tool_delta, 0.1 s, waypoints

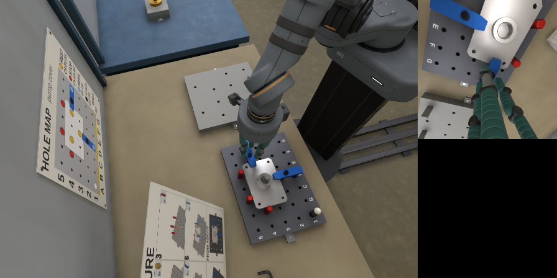R 96 660 313, -1 100 -1, -16 -1 -99, 29. Base. Camera 1606, -4 88 47, 100 4 0

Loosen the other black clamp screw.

R500500490500500500525 B500500500
